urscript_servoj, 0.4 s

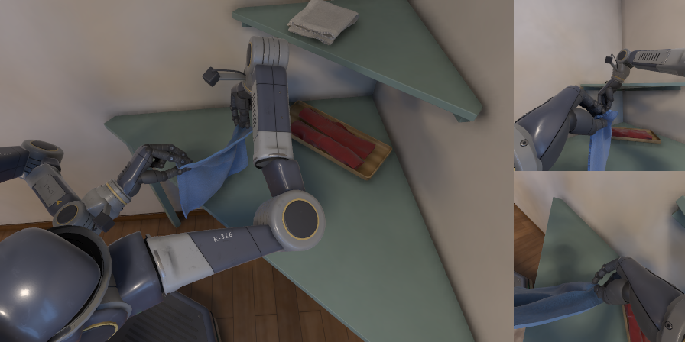R joints 33 78 -61 69 81 -89 -12, 568 -157 213, -24 -5 -97, 67 71 -21, 0, tips 15 49 122, 25 62 125, 4 40 121, -10 43 56, -22 42 51. L joints 14 41 -107 116 -56 -85 116, 391 -111 239, 68 -61 -41, -65 -25 -71, 0, tips 15 -38 126, 24 -50 126, 6 -51 126, -10 -43 56, -22 -42 51. Torso joints 552. Base. Camera 99 -464 776, 51 30 -81, 45 -89 -5
servoj([0.5789, 1.3616, -1.0721, 1.2017, 1.4128, -1.5490, -0.2150]) # right
rq_move(255) # right
set_thumb([0.015, 0.049, 0.122]) # right
set_index([0.025, 0.062, 0.125]) # right
set_middle([0.004, 0.040, 0.121]) # right
set_ring([-0.010, 0.043, 0.056]) # right
set_little([-0.022, 0.042, 0.051]) # right
servoj([0.2417, 0.7231, -1.8702, 2.0319, -0.9721, -1.4893, 2.0282]) # left
rq_move(255) # left
set_thumb([0.015, -0.038, 0.126]) # left
set_index([0.024, -0.050, 0.126]) # left
set_middle([0.006, -0.051, 0.126]) # left
set_ring([-0.010, -0.043, 0.056]) # left
set_little([-0.022, -0.042, 0.051]) # left
set_torso([0.552])
set_base([0.000, 0.000, 0.0000])

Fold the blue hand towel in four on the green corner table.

servoj([0.5632, 1.3669, -1.0706, 1.1930, 1.4100, -1.5475, -0.2083]) # right
rq_move(254) # right
set_thumb([0.017, 0.064, 0.115]) # right
set_index([0.023, 0.051, 0.122]) # right
set_middle([0.004, 0.038, 0.120]) # right
set_ring([-0.011, 0.043, 0.055]) # right
servoj([0.2938, 0.7286, -1.9197, 2.0350, -0.9845, -1.4777, 2.0585]) # left
rq_move(253) # left
set_thumb([0.017, -0.063, 0.116]) # left
set_index([0.021, -0.039, 0.121]) # left
set_middle([0.005, -0.040, 0.120]) # left
set_ring([-0.011, -0.042, 0.056]) # left
set_little([-0.021, -0.041, 0.051]) # left
set_base([0.000, 0.000, 0.0003])
